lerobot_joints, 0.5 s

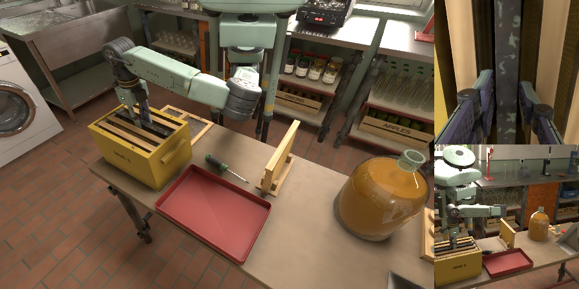R joints -4 104 73 110 71 100 5, 489 -352 186, 0 0 -100, 91 -42 0, 27. Torso joints 600. Base. Camera 1078 -5 686, -70 -9 -71, -12 99 -1
{"j1.pos": -4.2, "j2.pos": 104.0, "j3.pos": 73.2, "j4.pos": 109.8, "j5.pos": 70.8, "j6.pos": 100.3, "j7.pos": 5.4, "grip.pos": 23, "t1.pos": 599.9, "forward.pos": 0.0, "left.pos": 0.0, "turn_left.pos": 0.0}

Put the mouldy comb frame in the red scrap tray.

{"j1.pos": -4.3, "j2.pos": 104.0, "j3.pos": 73.3, "j4.pos": 109.8, "j5.pos": 70.9, "j6.pos": 100.3, "j7.pos": 5.4, "grip.pos": 10, "t1.pos": 599.9, "forward.pos": 0.0, "left.pos": 0.1, "turn_left.pos": 0.0}
